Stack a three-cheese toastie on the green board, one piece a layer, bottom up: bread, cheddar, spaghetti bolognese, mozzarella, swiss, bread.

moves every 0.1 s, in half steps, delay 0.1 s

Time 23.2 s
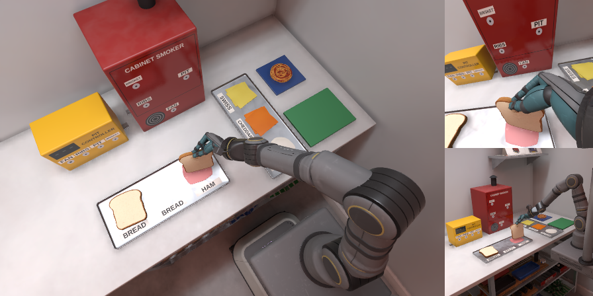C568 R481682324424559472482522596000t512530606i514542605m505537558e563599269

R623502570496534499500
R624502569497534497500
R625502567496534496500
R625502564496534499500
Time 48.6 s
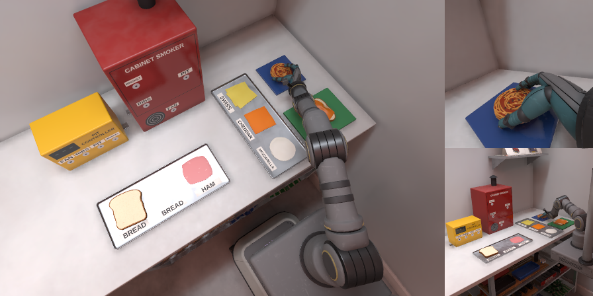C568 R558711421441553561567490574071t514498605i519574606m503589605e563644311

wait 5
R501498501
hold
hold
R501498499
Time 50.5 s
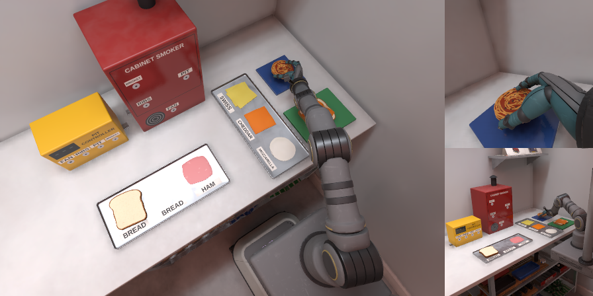C568 R559704421441554561567490574073t513496605i518574606m503589605e564637309

R543458431497494497500
R554474414497492497500
R560486401497490497500t500505501m500494500
R563492395497488497500m500493500
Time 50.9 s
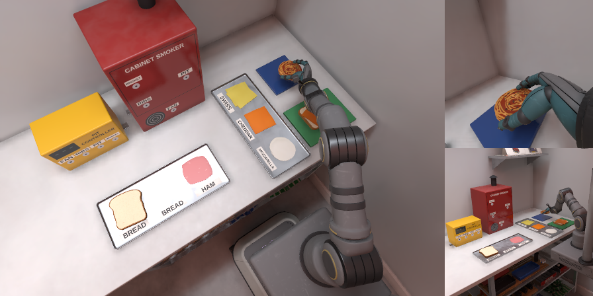C568 R564698412440555559565490575074t513495604i518576605m503589605e566628304

R564492393497488497500
R564494393496488496500
R563494395494490497500e531452460
R563496395494490497500e526458462
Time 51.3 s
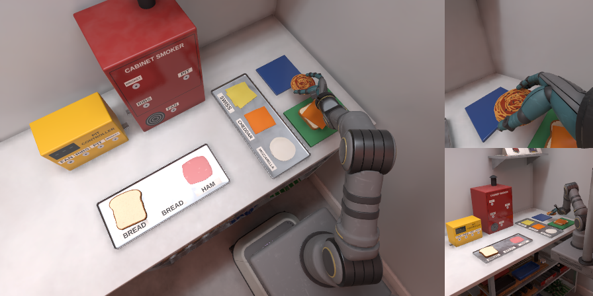C568 R575696395438557554560490579075t513494604i518576605m503588605e573617298

R561500399497490497500
R556508408497490497500
R540526431
R525544458
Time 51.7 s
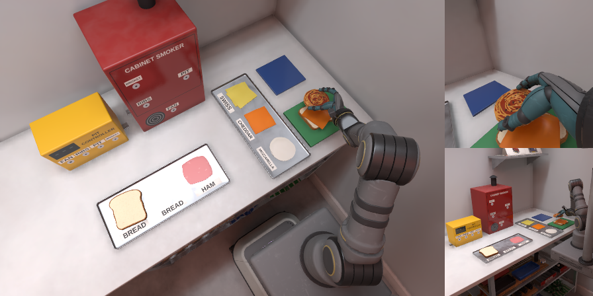C568 R585696378436559550555490583075t513494604i518576605m503588605e577611292

R513552479499498499500
R507546493
R501530499
hold
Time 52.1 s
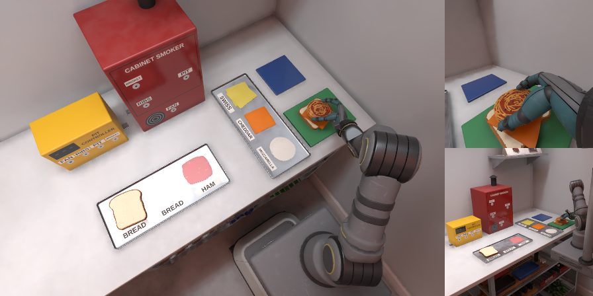C568 R588704373436560548554491584075t513494604i518576605m503588605e579615296

hold
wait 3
R500498500
R500496500t500502500i500505499m501498500
R500494500t500493498i500514497m501505498
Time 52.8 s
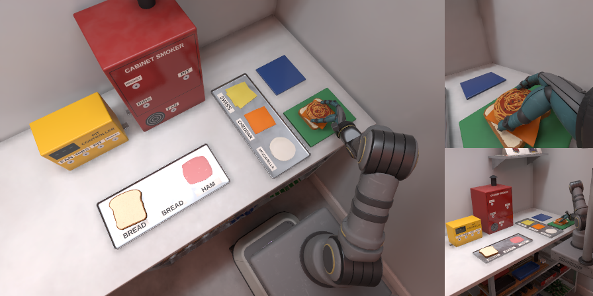C568 R588705373436560548554490584075t513494604i518576605m503588605e580616296

R500490500t500488495i500519494m501509496
R500474500t500488495i500515495m500509496
R506454497t500493497m500506498
R525434485
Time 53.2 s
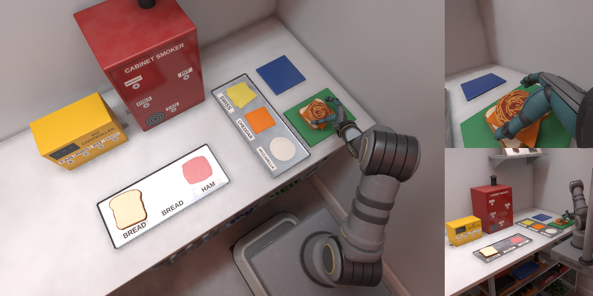C568 R588702373436560548554490584080t513482599i518596600m504597601e579613294

R549422466
R571418451
R581424443
R572436450
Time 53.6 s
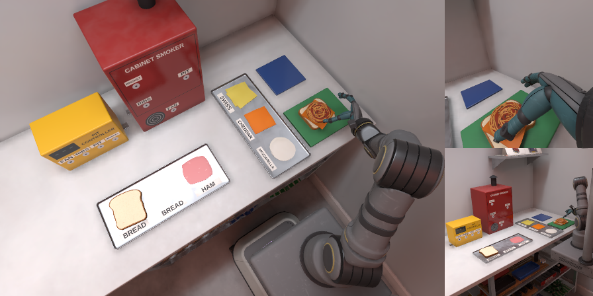C568 R596691367436560548554490584080t513482599i518597600m504598601e581607287

R557452460
R536470475
R516486488
hold
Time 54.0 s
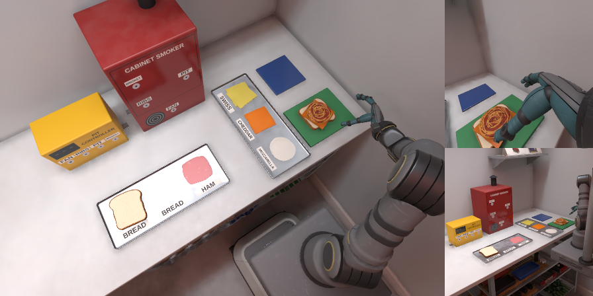C568 R606683361436560548554490584080t513481599i518597600m504598601e584603279

hold
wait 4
R499502504
hold
hold
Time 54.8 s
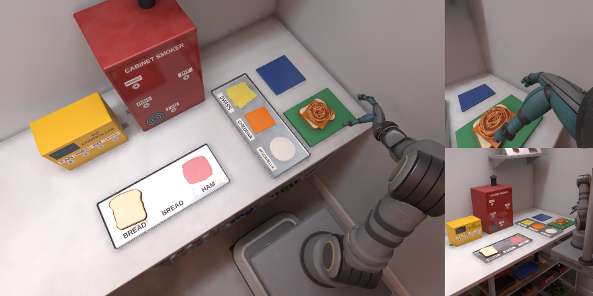C568 R606683361436560548554491584080t513481599i518597600m504598601e584603279

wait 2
Rm500499500
Rt500502501i498498502m500483501
Rt499504502i496495503m500458493
Rt499507504i495493504m501447475
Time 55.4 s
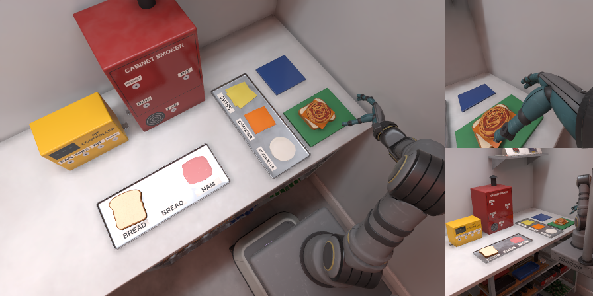C568 R606683361436560548554490584080t513482600i517596600m504588602e584603279

Rm501458465
Rt500505502
hold
Rm501498494
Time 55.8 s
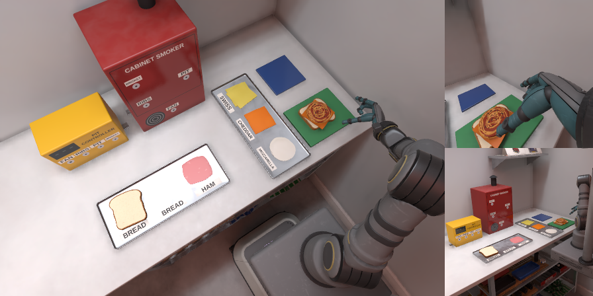C568 R606683361436560548554490584061t512489603i513590604m505537567e584603279

Ri500499500m501499495
R493502496499494501500t500510501i500494501
R482506487496482502500t501515501i500489501m500500498
R469512478496472502500t500515501i499486501
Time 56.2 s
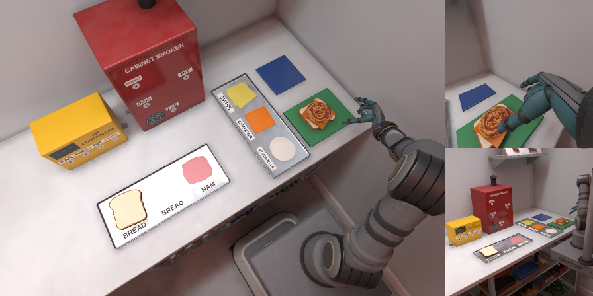C568 R605683360434560546551491586049t513498604i513583605m505536563e584603279

R459516471493462502500t500512500i500485501
R453520468492458500500t500502500i500496501
R450522466492456500500t500507500i500494500m500500499
R450522466492456500500t500503500i500499500m499500500
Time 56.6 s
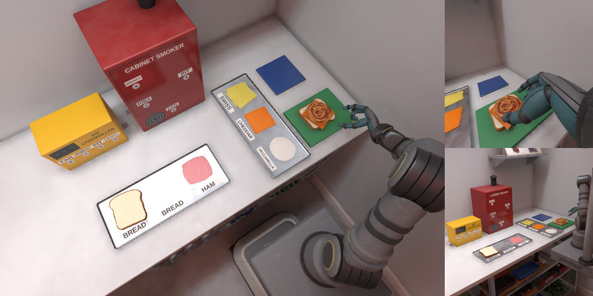C568 R597686355426561528531495595034t513507605i513572606m505537562e585604281

R450520466492454500500t500504500i500497500m500500501
R449520467490454499500t500499500i500499500m500500501
R449520467491454498500t500504500i500494500m500500499
R450520469493458499500t500501500i500499500m500500499
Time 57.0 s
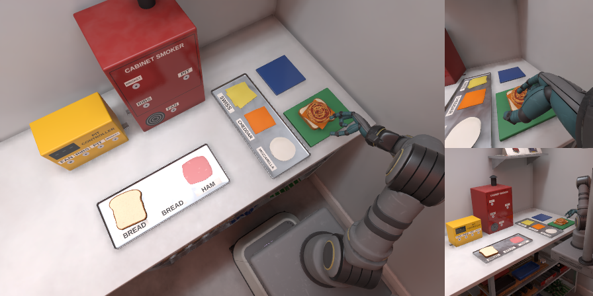C568 R589690348422562505506500600029t513511605i513568606m505536563e586606284

R455518473493462499500t500502500i500498500
R465512479496470499500t500507499i500493499m500500499
R479508487t500502500i500497500m500500501
R491504495499492499500t500499500i500501500m500500501
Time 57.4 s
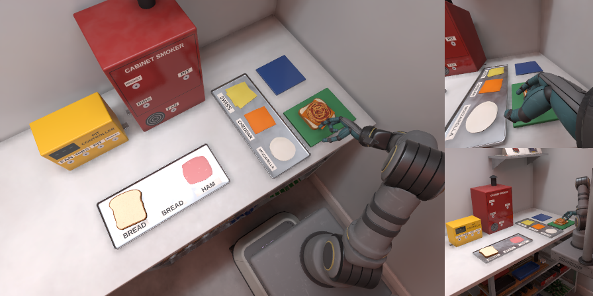C568 R583692344423563490489502599022t513515604i513563605m505536561e585607286

Rt500497500i500503500
hold
hold
R482504502
R460510502
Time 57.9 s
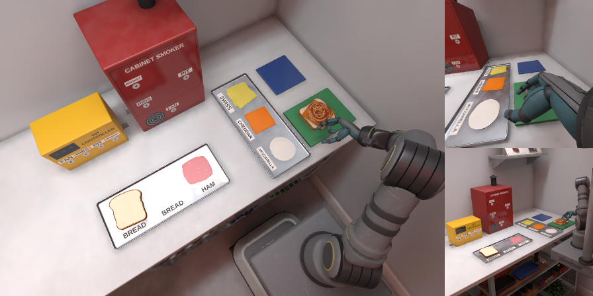C568 R582693343423563488487503599025t513513604i513566605m505536563e585608286

R432520504
R411528503
R397534504
R393540503
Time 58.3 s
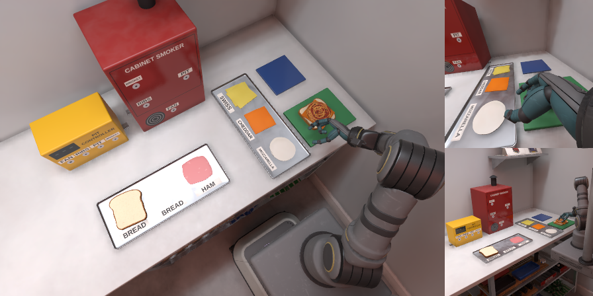C568 R571696344423563488487503599025t513513604i513566605m505536563e581607286

R405548503
R425556502
R453560501
R476558500
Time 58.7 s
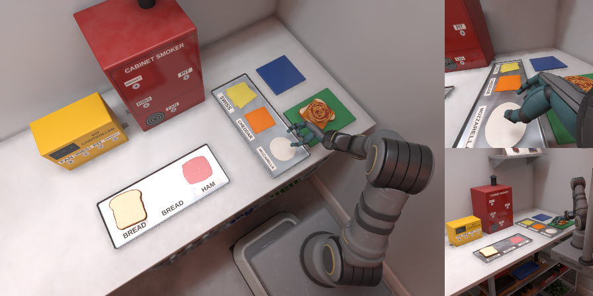C568 R558703344423563488487503599025t513513604i513566605m505536563e578609289

R490548499
R497536500
hold
hold
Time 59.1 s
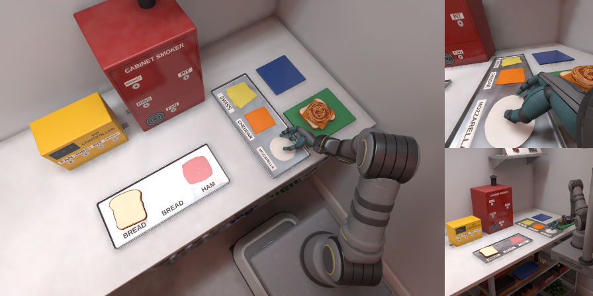C568 R555712344423563488487503599025t513513604i513566605m505536563e578614295

hold
hold
Rt500503500i500497500
Rt500505500i500495500
Rt500505500
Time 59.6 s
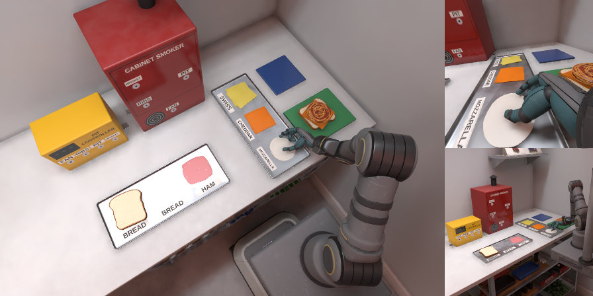C568 R555712344423563488487503599024t513514604i513564605m505536563e578614295

Rt500504500i500495500
Rt500504500i500495500
Ri500495500
Rt500504500i500495500
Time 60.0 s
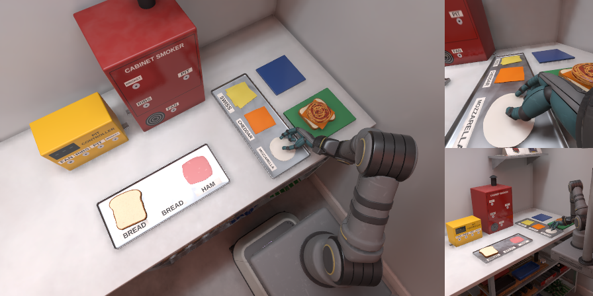C568 R555712344423563488487503599016t513519604i513559605m505536563e578614295

Rt500504500i500495500
Rt500504500i500495500
Rt500504500i500495500
Rt499504500i500495500
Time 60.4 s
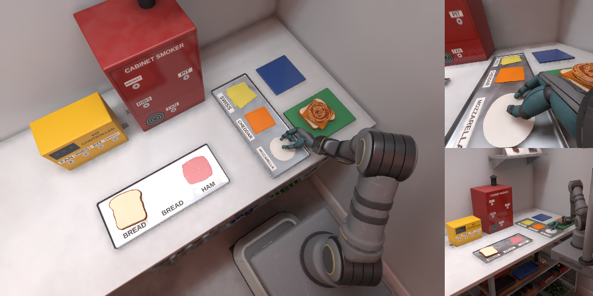C568 R555712344423563488487503599009t513523604i513553605m505536563e578614295

Rt500504500i501494500
Rt500504500i501494500
Rt500504500i501494500
Rt500504500i501494499
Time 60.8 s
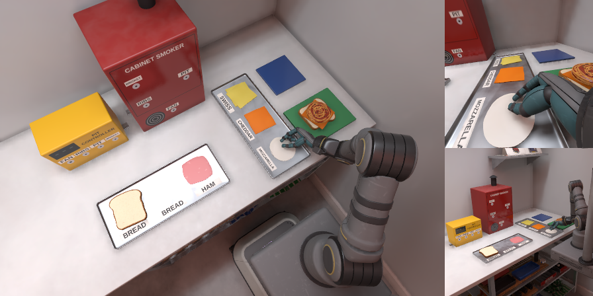C568 R555712344423563488487503599001t513528604i514546606m505536563e578614295

Rt500504500i501494498
Rt500504500i500498499
Rt500505500
Rt500505500
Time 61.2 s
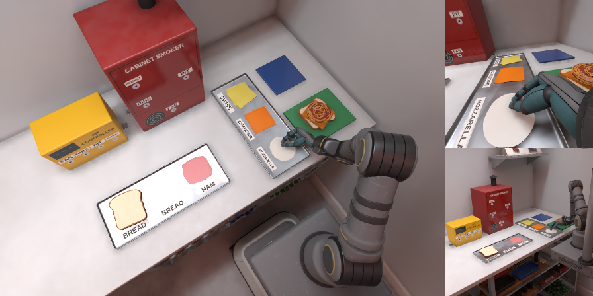C568 R555712344423563488487503599000t513532605i514543605m505536563e578614295

Rt500502499
R500498500t500506497i501494498m500500498
R500484497t500507497i501493498m500500497
R501464493t501507498i501493498
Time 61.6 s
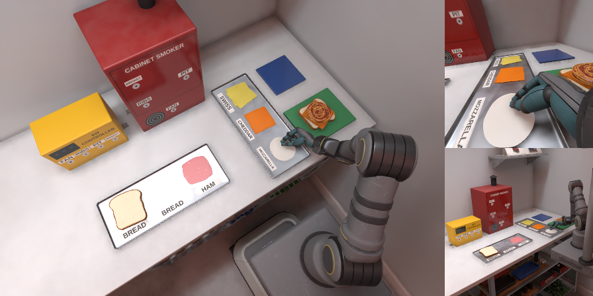C568 R555712344423563488487503599000t513534604i514543605m505537562e578614295

R501446487m500500497
R502434480m500500497
R503426473t501504499i501496499
R504422469m500500498
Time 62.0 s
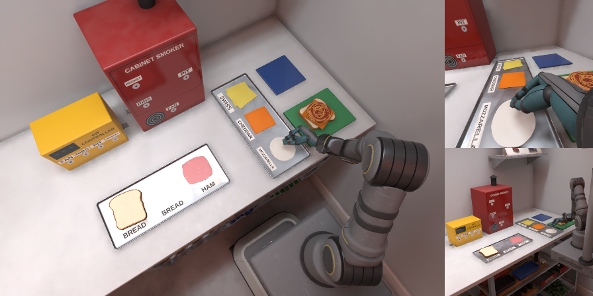C568 R555704342423563488487503599000t512534604i514542605m505537558e577609289

R504426469
R501438472
R502460480
R501478490m500500501
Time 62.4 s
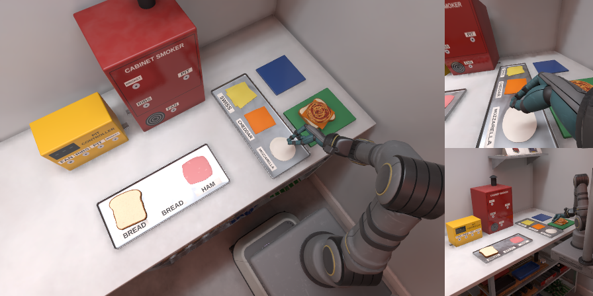C568 R556692337423563488487503599000t513533605i515542605m505537556e577601277

Ri500497499
hold
hold
R498510509500496500500t500503498
R495520517500494500500t500497500i500504501m500500501
